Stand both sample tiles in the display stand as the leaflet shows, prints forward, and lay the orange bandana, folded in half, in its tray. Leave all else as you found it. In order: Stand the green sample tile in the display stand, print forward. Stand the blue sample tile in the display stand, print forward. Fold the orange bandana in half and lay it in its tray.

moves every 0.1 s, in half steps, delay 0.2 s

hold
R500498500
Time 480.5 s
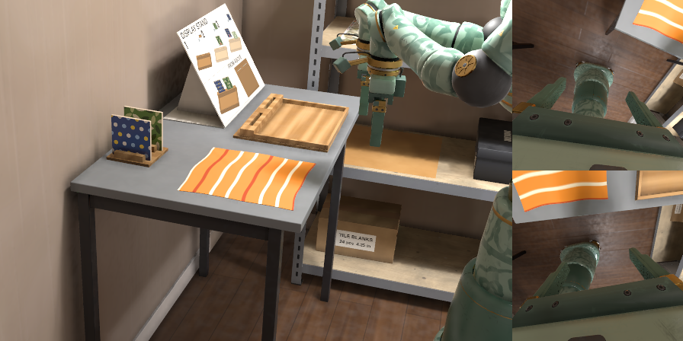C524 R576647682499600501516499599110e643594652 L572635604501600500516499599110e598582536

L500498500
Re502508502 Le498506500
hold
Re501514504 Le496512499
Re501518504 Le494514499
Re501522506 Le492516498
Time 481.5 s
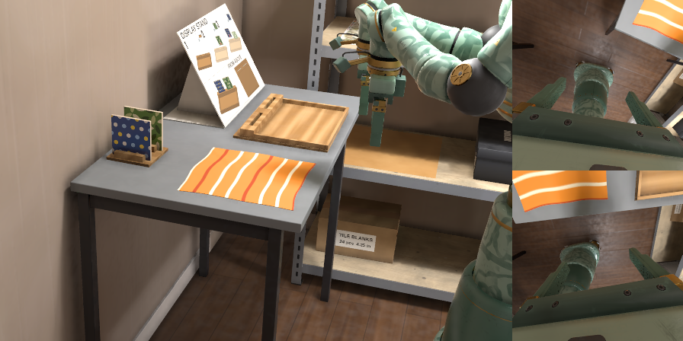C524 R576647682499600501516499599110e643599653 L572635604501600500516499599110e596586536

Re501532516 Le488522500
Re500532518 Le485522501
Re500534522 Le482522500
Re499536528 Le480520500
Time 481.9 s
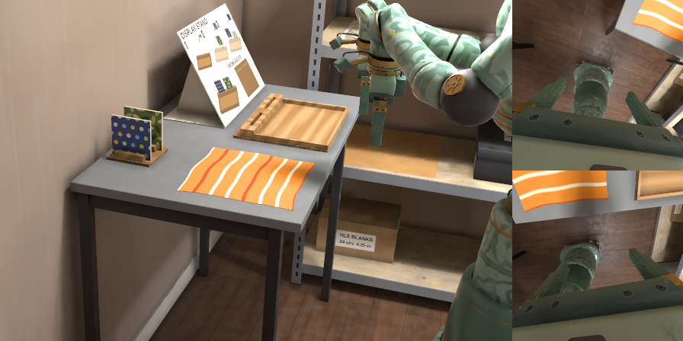C524 R576647682499600501516499599110e644606656 L572635604501600500516499599110e594591536

Re500536533 Le478520500
Re499534538 L500498500e476518499
R500498500e499534547 Le474516499
Re499530557 Le472514499
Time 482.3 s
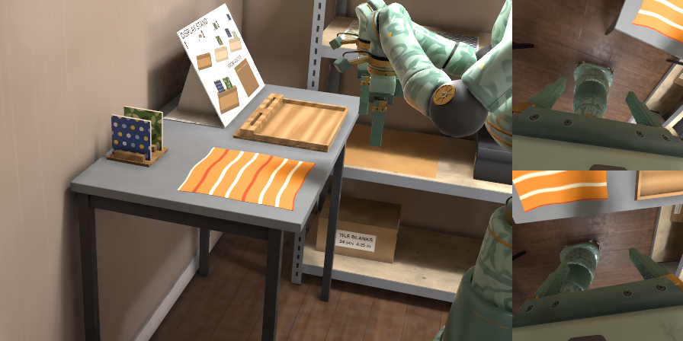C524 R576647682499600501516499599110e644613661 L572635604501600500516499599110e590596535

R498498500e501524578 Le472512499
Re504512605 Le472512499
R502500500e501506602 Le469510500
Re496504583 L502500502e469506500
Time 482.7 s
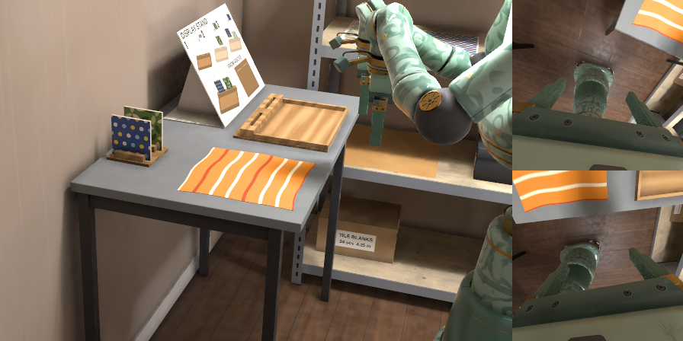C524 R576646682499600501517499599110e644620674 L572635604500600500516499599110e584599535

Re491504566 Le472506499
Re489502555 Le474504499
Re489504549 Le474504499
R500500500e488504542 Le476504499
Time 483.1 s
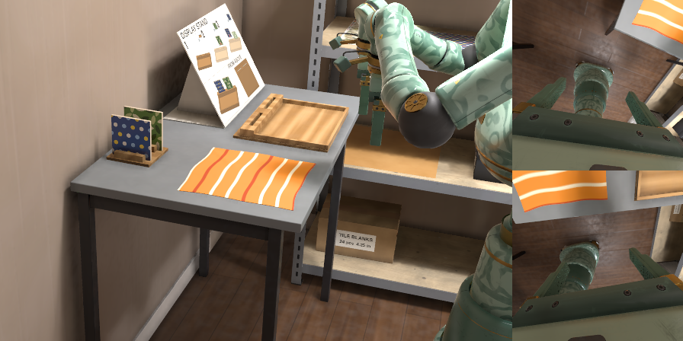C524 R576647682499600501517499599110e643621692 L572635605500600500516500599110e578601535

Re489504537 Le480504500
Re490502531 Le482502500
Re489502526 Le484502501
R502500500e490504522 Le484502499
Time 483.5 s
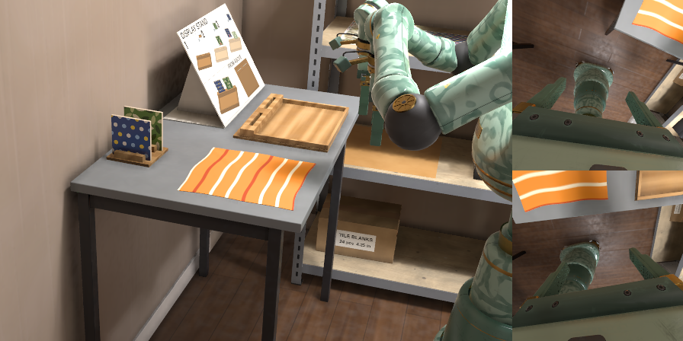C524 R576647682499600501517499599110e640621702 L572635604500600500516500599110e573602535

Re492504519 L500500500e486502499
Re493502515 Le490502500
R500500500e494502511 Le492502500
Re494502509
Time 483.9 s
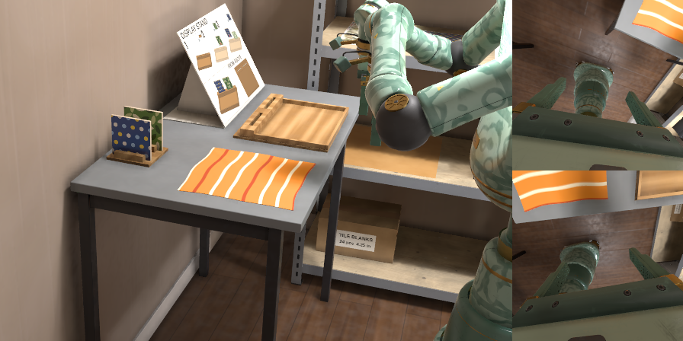C524 R576647682499600501517499599110e638622707 L572635604500600500516500599110e569602535

hold
hold
hold
hold
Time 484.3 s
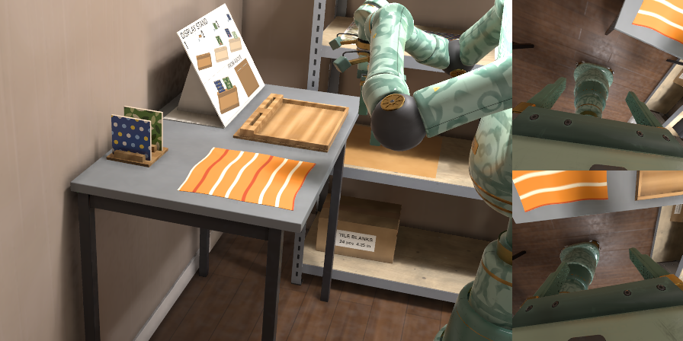C524 R576647682499600501517499599110e637622709 L572635604501600500516500599110e567602535

B501499501
B503497503
B506494505
B509490508
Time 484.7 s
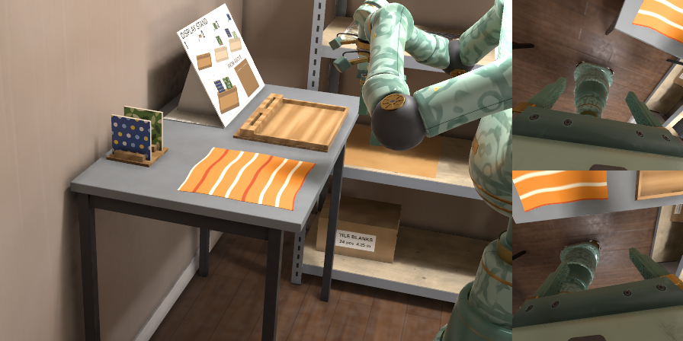C524 R576647682499600501517499599110e637622709 L572635604501600500516500599110e568602535

B512486511
B515483514
B518480516
B521477519
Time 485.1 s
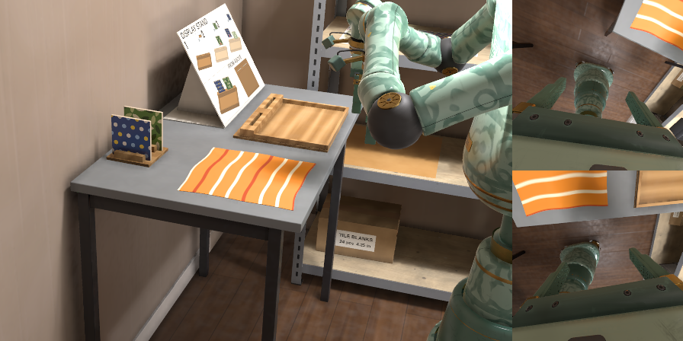C524 R571647685499600501514499599110e631622713 L569635607501600500514500599110e566602538

B524475521
B526473523
B527471524
B528470525
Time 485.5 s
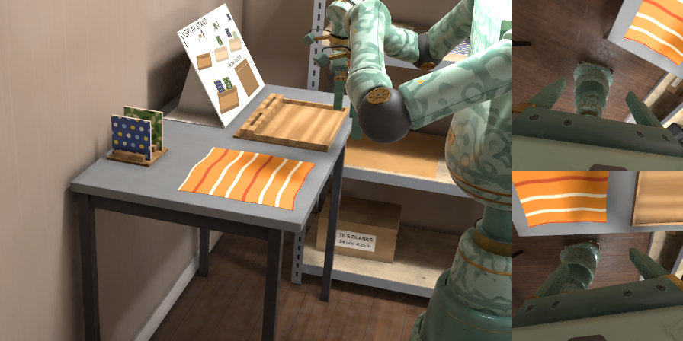C524 R561647690499600501510499600110e618622722 L563635612501600500509500600110e562602544

B530469526
B531467527
B531467528
B531467528
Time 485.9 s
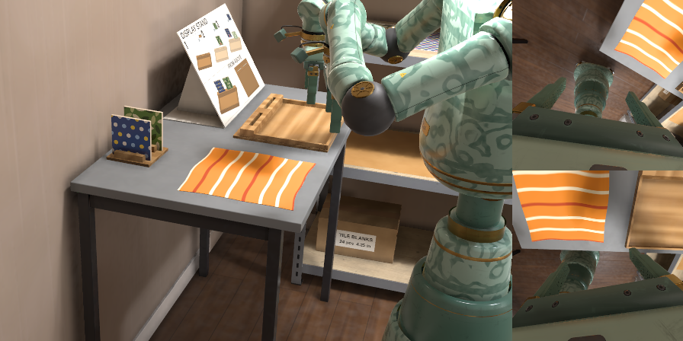C524 R542647698499600501501499600110e598622733 L550635620501600500501500600110e556602551

B531467527
B530468527
B529469526
B528470525
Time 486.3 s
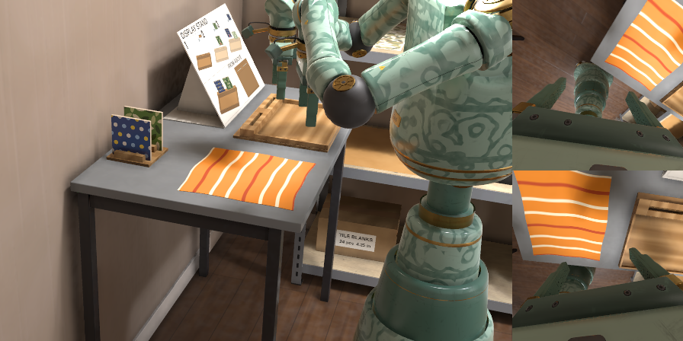C524 R523647704499600501493499600110e575622744 L537635627501600500492500600110e549602559

B526472523
B524474522
B522476520
B520479517
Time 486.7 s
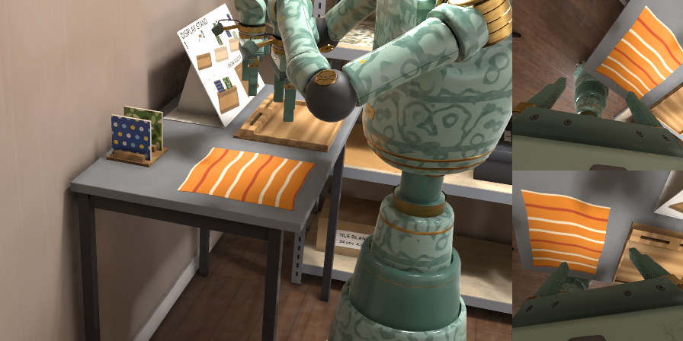C524 R505647708499600500485499599110e554622752 L525635633501600500485500599110e542602565

B517482515
B514485513
B511488510
B508491507
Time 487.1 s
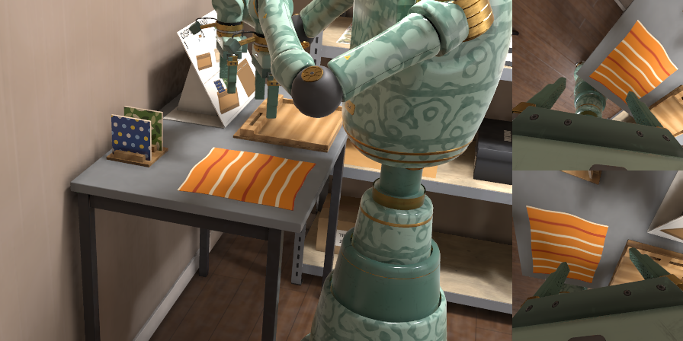C524 R491647710499600500480499598110e539622757 L516635636501600500479500598110e536602570

B505495504
hold
L502500498
hold
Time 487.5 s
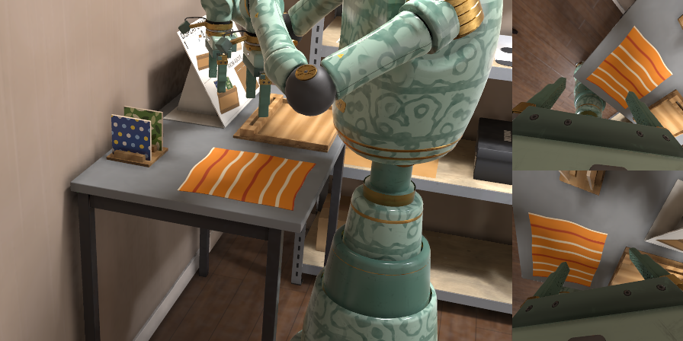C524 R486647711499600500478500598110e532622759 L512635637501600500477500597110e534602571

hold
hold
hold
hold
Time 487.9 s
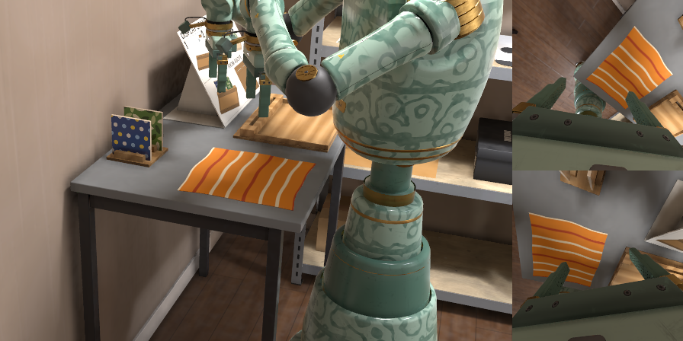C524 R486647711499600500478499598110e532622758 L512635637501600500477500597110e534602571

R490500500500504502484
R477502502500508502460
R457506500499516504462
R439508500499522506480
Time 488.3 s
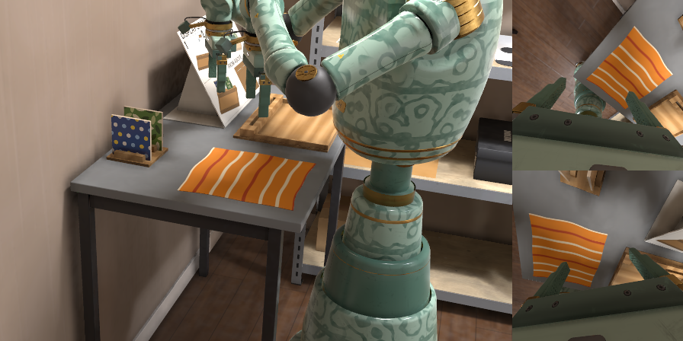C524 R485647711498600500479499598095e532622758 L512635637501600500477500597110e534602571

R420508501500528508500
R408510502500534508500
R404512502500536510500
R404512502500534510500e470512413
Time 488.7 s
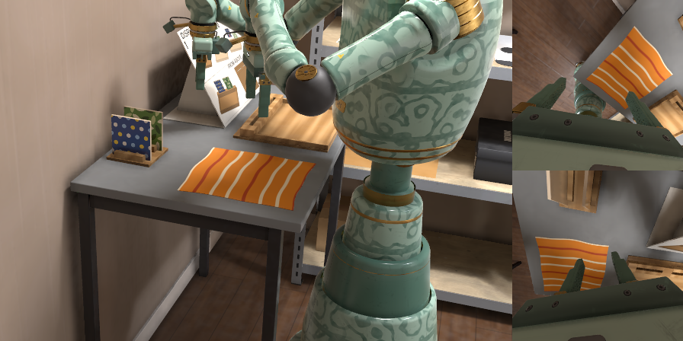C524 R473649711495600500494500600050e528624751 L512635637501600500477500597110e534602571

R414508504502530511500e472508411
R430506503502526509500
R451504503503520507500
R467504502503512507500
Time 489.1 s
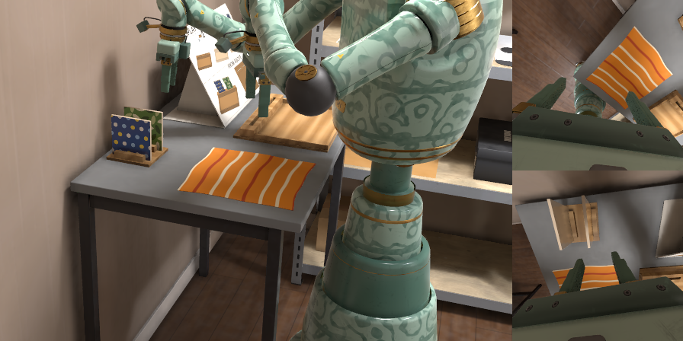C524 R453651711490599502519500598050e521626733 L512635637501600500477500597110e534602571

R484502501
R496498499500502502500
hold
hold
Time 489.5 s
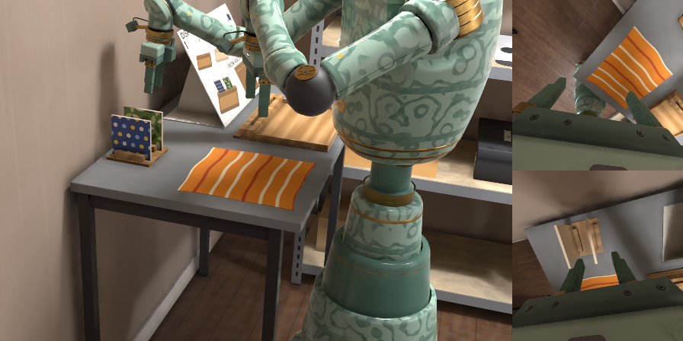C524 R445652712487599504529500596050e518625725 L512635637501600500477500597110e534602571

hold
R498512498500500500495e507508475
R497528495500502500484e511514455
R497552493500504500500e517516446
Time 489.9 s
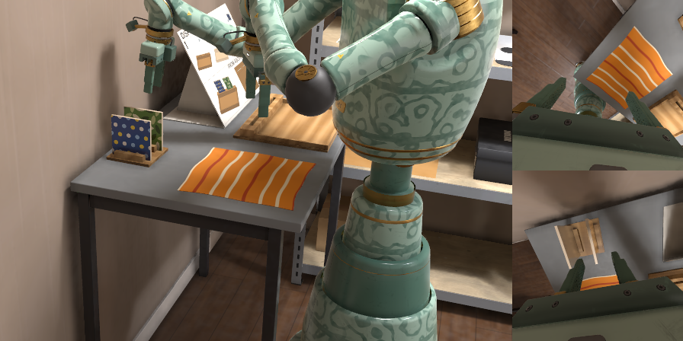C524 R445652712487599504529500596050e518625725 L512635637501600500477500597110e534602571

R497568493502504500494e520516441
R499572494502504500500
R501566496
R500550500
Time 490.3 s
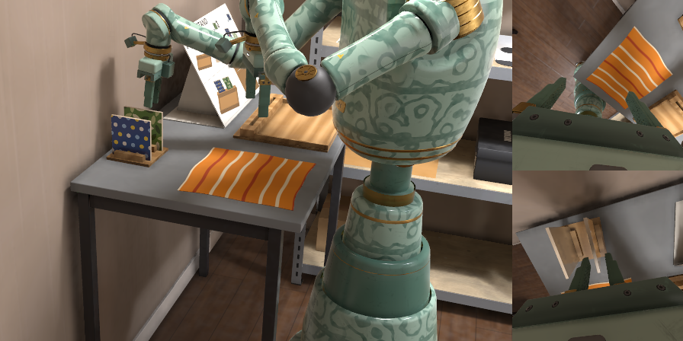C524 R444664710487599504531500595028e521628714 L512635637501600500477500597110e534602571

R500534500500500502500e509502475
R500518500e506500479
R502504500500500500497e502500490
R502498500500500500497
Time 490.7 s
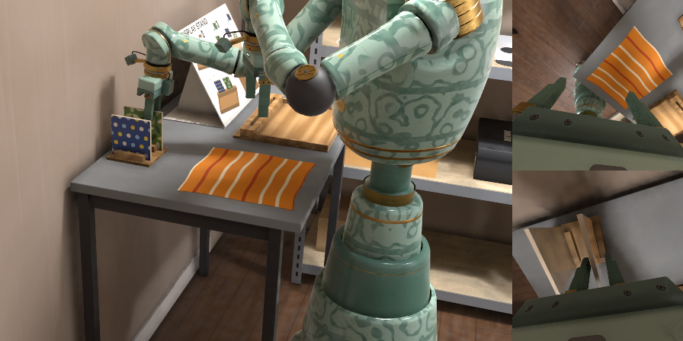C524 R444674710487599504532500595028e523629708 L512635637501600500477500597110e534602571

R500498500
hold
R500498500502500500475
hold
hold
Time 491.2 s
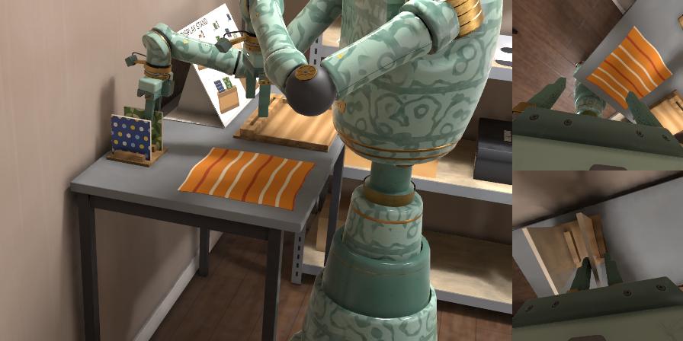C524 R444675710487599504532500595025e523629707 L512635637501600500477500597110e534602571

hold
hold
hold
hold
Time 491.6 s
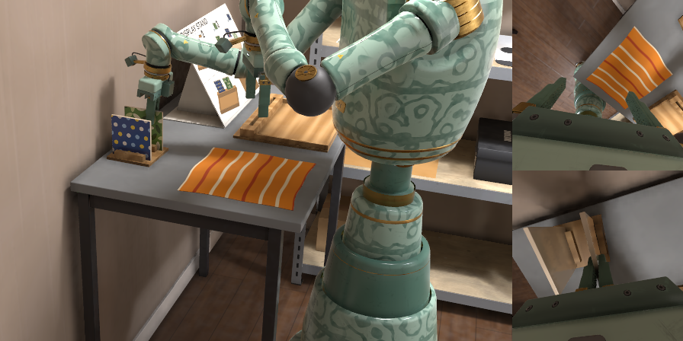C524 R444675710487599505532500595006e523629707 L512635637501600500477500597110e534602571

hold
R502498502
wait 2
R502484502
R502468502
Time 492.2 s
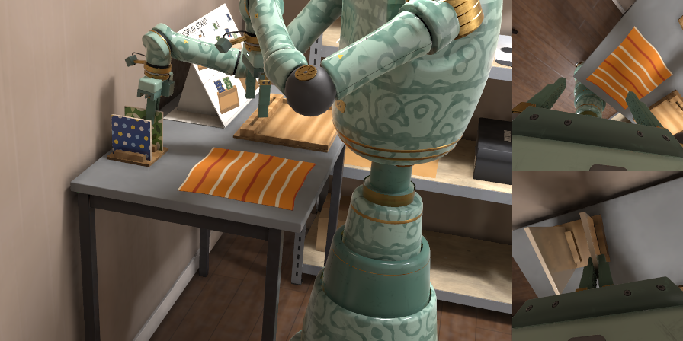C524 R444675710487599504532500595006e524629707 L512635637501600500477500597110e534602571

R504448503
R509434508500496500500e495498524
R538444524500484502500e519518549
R570464540500472502500e549538573
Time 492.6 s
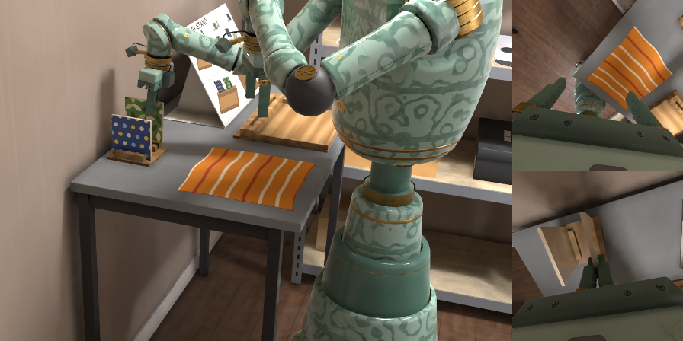C524 R444667710487599505531500595006e523629707 L512635637501600500477500597110e534602571

R588482550498464502500e565544586
R594490553498460500500e572536591
R594494551500460500500e578526593
R594494553500460502500e581516589
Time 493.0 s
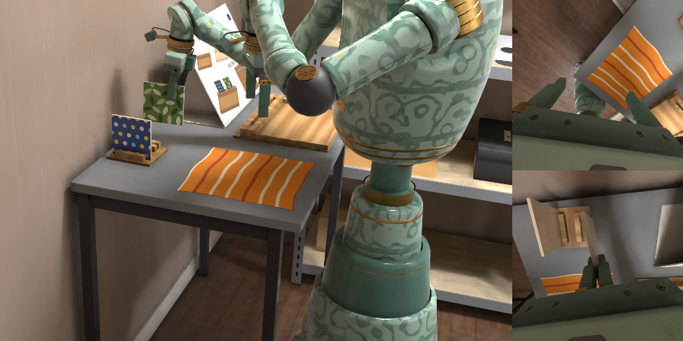C524 R459660719484599501511500599006e532635721 L512635637501600500477500597110e534602571

R593496555500460502500e584510582
R593496557500460500500
R590496560500460500500
R585496567500460502500
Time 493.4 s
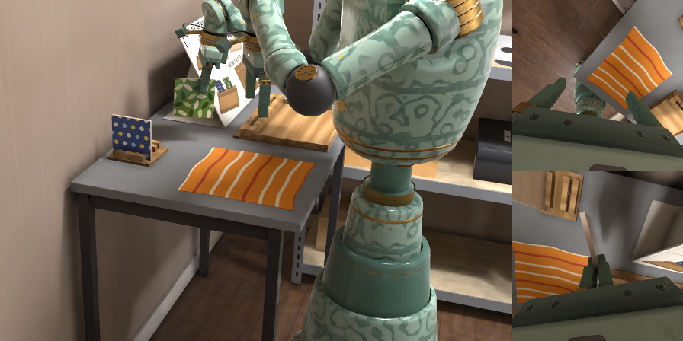C524 R478659731482598497481500598006e549640739 L512635637501600500477500597110e534602571

R577496574500460502500
R572498581500460502500
R565498586498462500500
R558498591498462500500e546486523
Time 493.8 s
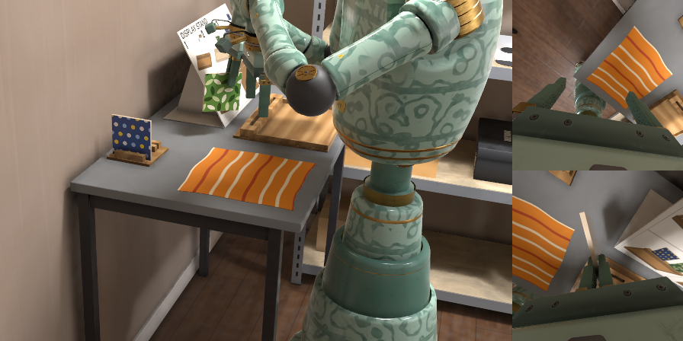C524 R495658746483598491453500588006e567639750 L512635637501600500477500597110e534602571

R553500594500460502500e534490513
R549502595500460502500e526490515
R544502598500462502500e515484525
R540502599498462502500e508478534
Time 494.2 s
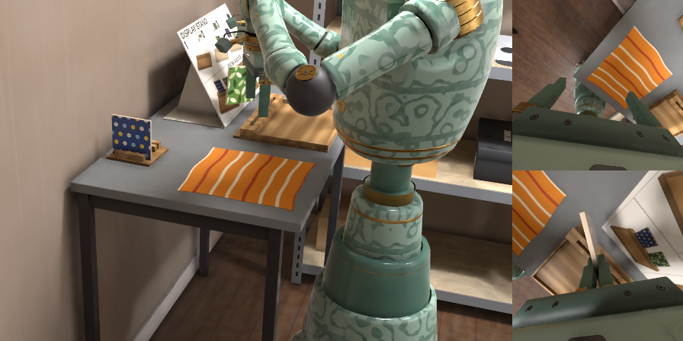C524 R506658763485598485432500573006e578636755 L512635637501600500477500597110e534602571

R531504602498462502500e499474538
R525506603500462502500e486474540
R518506595500464502500e480474539
R515506582500470502500e479474535
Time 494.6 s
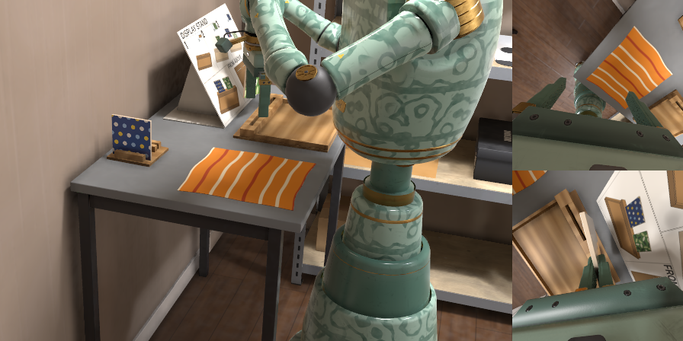C524 R515659787489597479412501548006e579632762 L512635637501600500477500597110e534602571

R511504559500478500500e483480525
R507502538500486500500
R504500519
hold
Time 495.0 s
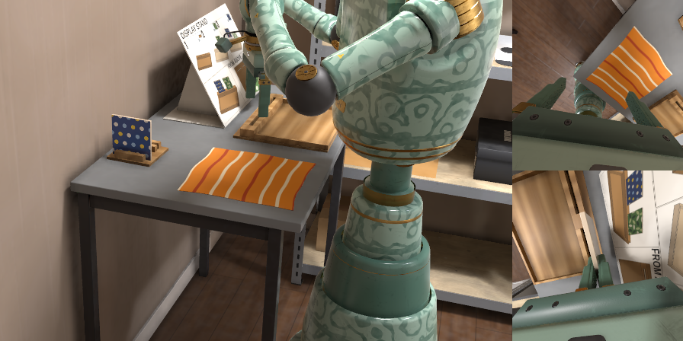C524 R517661802493597477404500529006e575627769 L512635637501600500477500597110e534602571

hold
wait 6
R500500498
hold
hold
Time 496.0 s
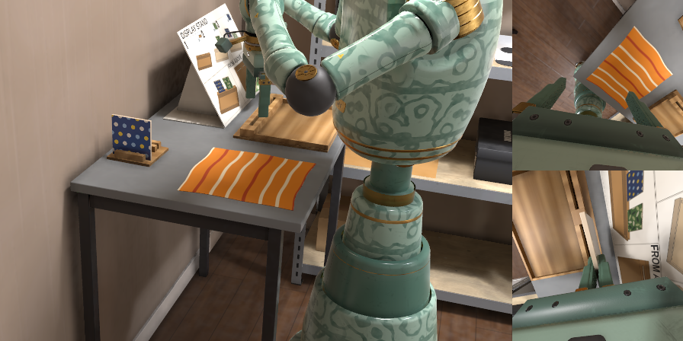C524 R518661804493597477404500528006e574626770 L512635637501600500477500597110e534602571

hold
R511504494
R523510488e512516480
R534520484498500502500e520522471
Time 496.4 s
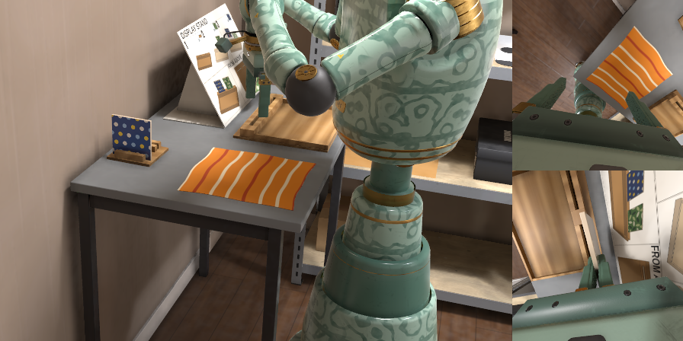C524 R518661803493597477404500528006e574626770 L512635637501600500477500597110e534602571

R538526481496500501500
R529526487
R513522494498500502500
R504520501
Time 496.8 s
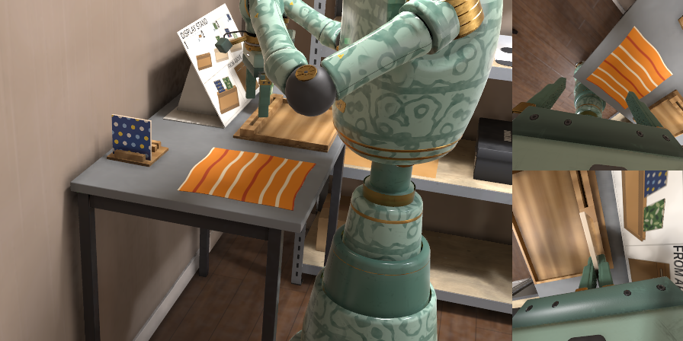C524 R525666800493597475404500528006e579630765 L512635637501600500477500597110e534602571

R503516505e486510489
R504508509
R502506511
R501504506504502499500
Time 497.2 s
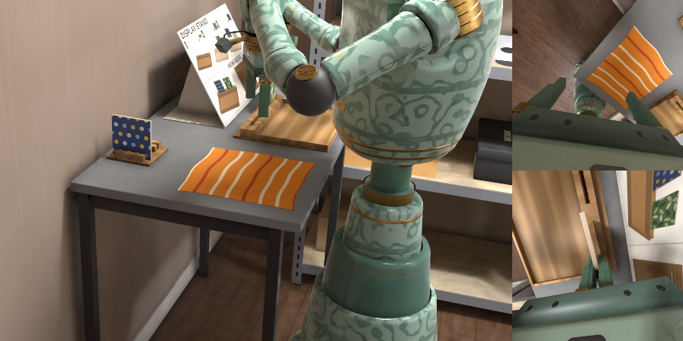C524 R526670800492596474404500528006e578632762 L512635637501600500477500597110e534602571

R500504500507500497500
R500506498509500498500
R500506498509500498500
R500506498509500498500
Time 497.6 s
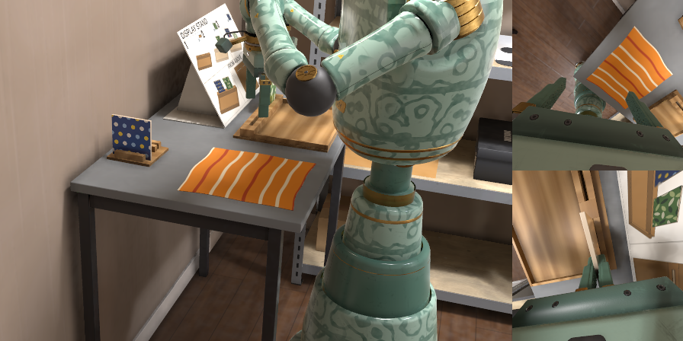C524 R526671801493597476404500528006e577633761 L512635637501600500477500597110e534602571

R498508498509500498500
R499510496509500498500
R499510496509500498500
R499508496507500497500
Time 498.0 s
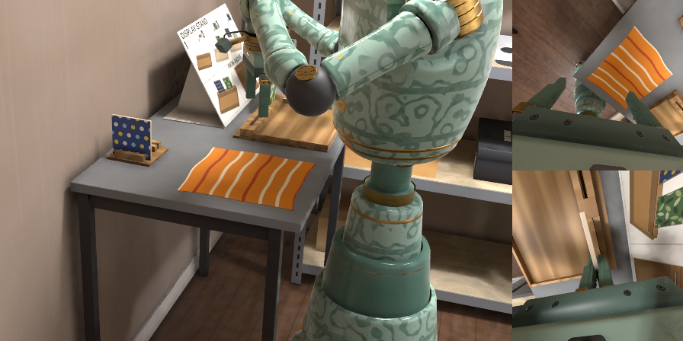C524 R526673800495598482404500528006e577635758 L512635637501600500477500597110e534602571

R499506494506500499500
R499504496
R500504498500500500500
hold
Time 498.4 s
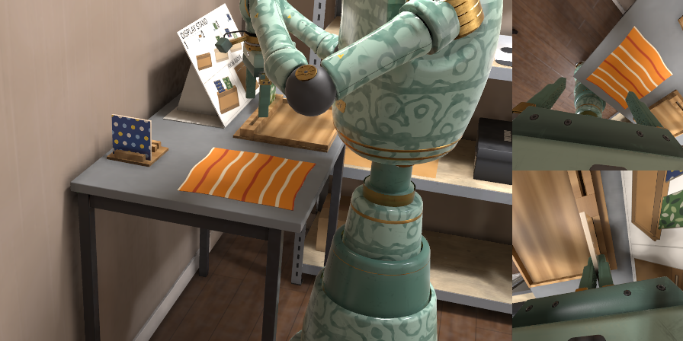C524 R525674799496599488404500528006e576637755 L512635637501600500477500597110e534602571

hold
R500504498498500500518
hold
hold
R500500500500500502500
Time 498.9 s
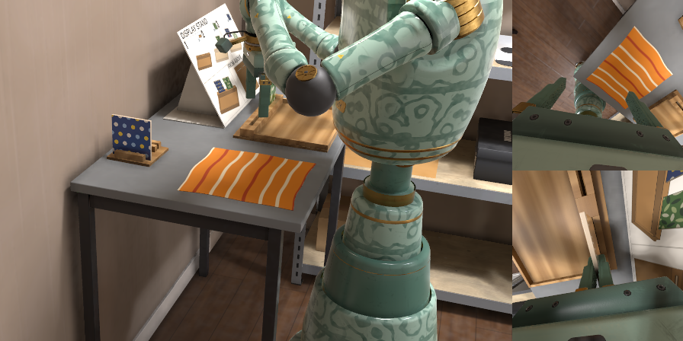C524 R525674799497599488404500528011e576637755 L512635637501600500477500597110e534602571

R500492500
R500480498
R500460500
R500438500
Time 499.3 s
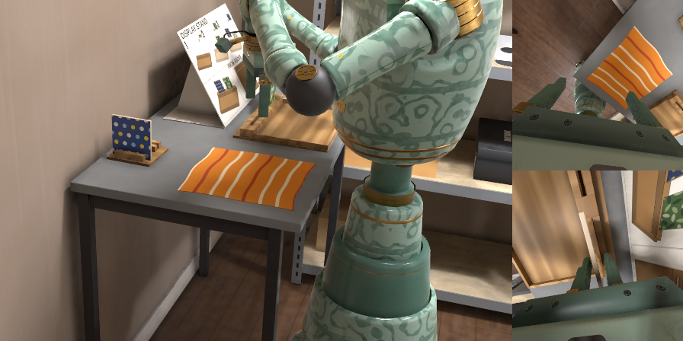C524 R525674799496599487404500528024e576637755 L512635637501600500477500597110e534602571

R487432483500506500507
R466442457500518500500
R447456437498528500508
R438470423498532500500
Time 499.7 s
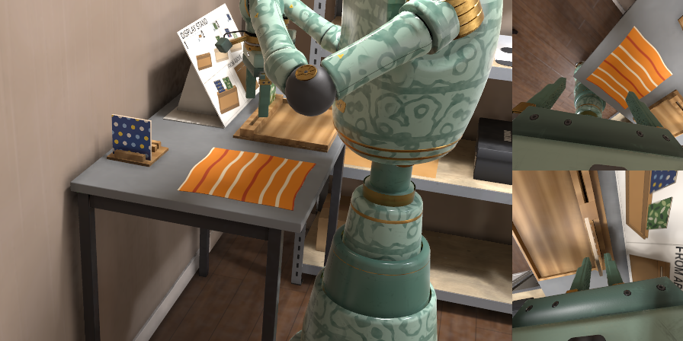C524 R524663798496599488405500530031e580633761 L512635637501600500477500597110e534602571

R434480418498536500507
R434482418498536500500
R432484418498536500503
R431484415500536502500
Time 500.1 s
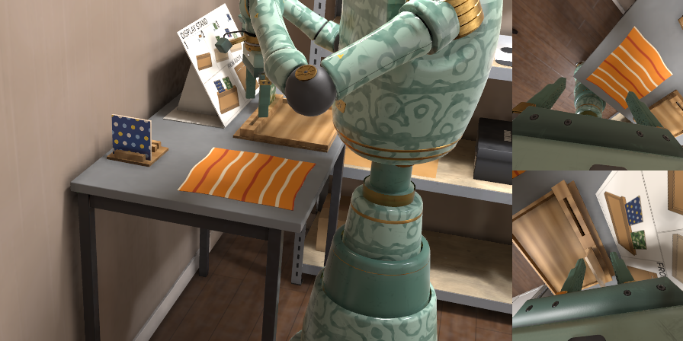C524 R512656782494599489414500551046e576632763 L512635637501600500477500597110e534602571

R431486415500536502500
R432488418498536502500
R432490418498536502500
R431492417500536502500
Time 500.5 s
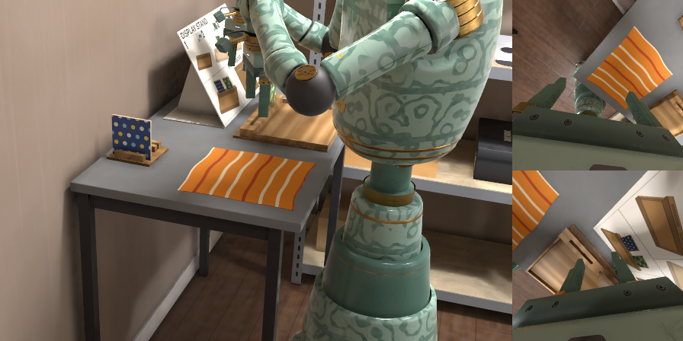C524 R497653764491599492431500572049e566633761 L512635637501600500477500597110e534602571

R431492415500536500500
R431492415500536500500
R431494417500538502500
R431496415498538502500
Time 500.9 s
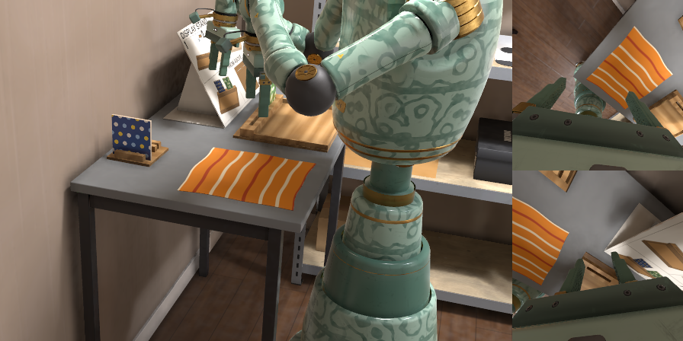C524 R483651747489599494452500588049e552633757 L512635637501600500477500597110e534602571

R431496415498536502500
R431498415500536502500e434494430
R431500415500536502500e438490421
R431500415500536502500
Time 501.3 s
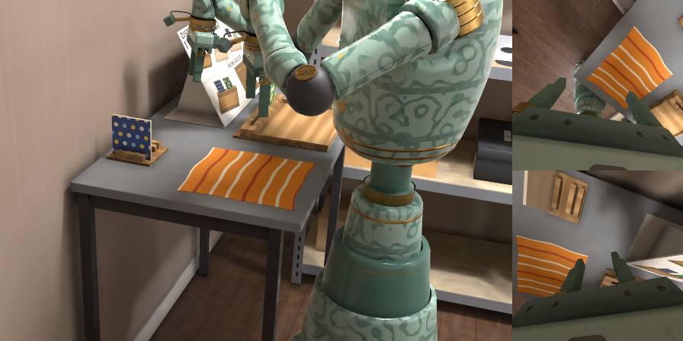C524 R469650729488599497478500598049e536632746 L512635637501600500477500597110e534602571

R431502415500536502500
R431504415500536502500
R436506420502534502500
R443506426502530502500
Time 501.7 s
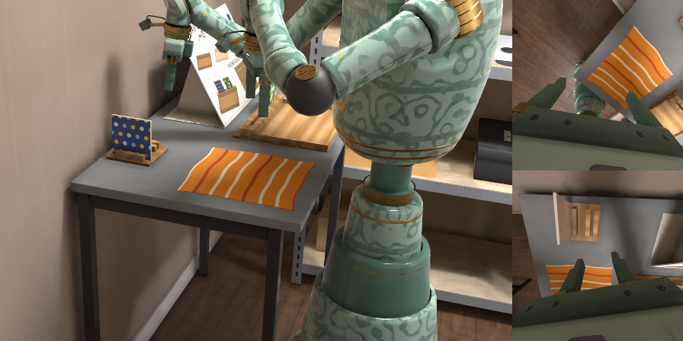C524 R454651711487599501505500600049e524630726 L512635637501600500477500597110e534602571

R455504440502524502500
R470502457500516502500
R482500476500510502500
hold
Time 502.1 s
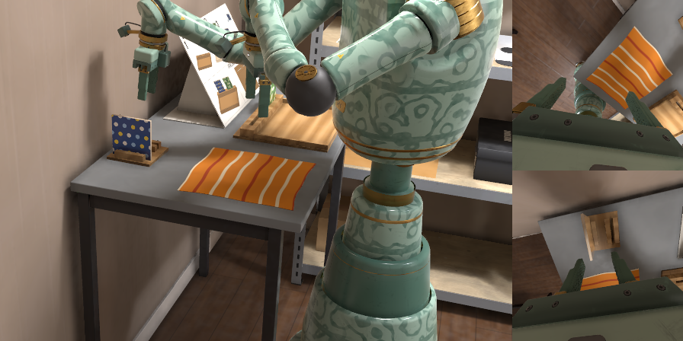C524 R442652696487599504528500596049e517622704 L512635637501600500477500597110e534602571

hold
hold
hold
hold
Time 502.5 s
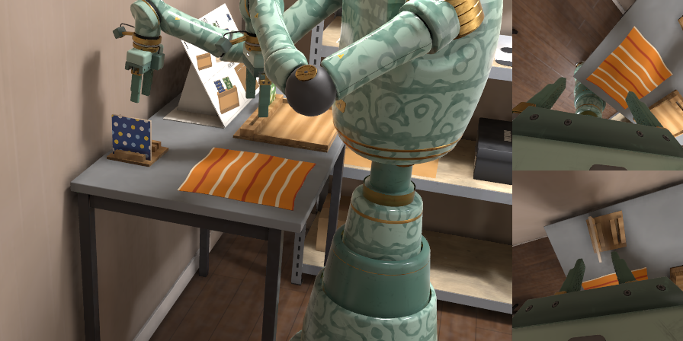C524 R440652693487599504532500595049e516620700 L512635637501600500477500597110e534602571

R500512500500500500496
R498530502500500500485
R496552501
R496568501500500500494e509508496
R498572500e508508500
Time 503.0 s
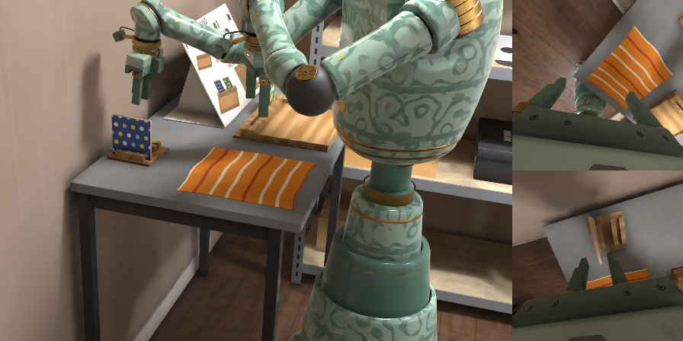C524 R439655693487599504532500595034e516621699 L512635637501600500477500597110e534602571

R500566502e507508497
R500550500e507506497
R500534500
R500518500
